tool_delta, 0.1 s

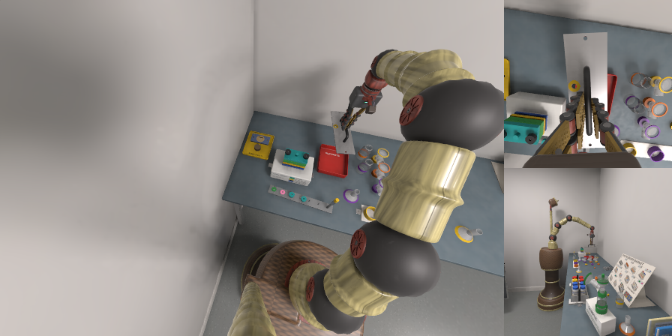R 422 640 560, 0 100 0, 100 0 -9, 11. Base. Camera 892, 0 88 47, 100 0 0

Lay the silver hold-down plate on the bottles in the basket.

R462545501499500492489 B500500500
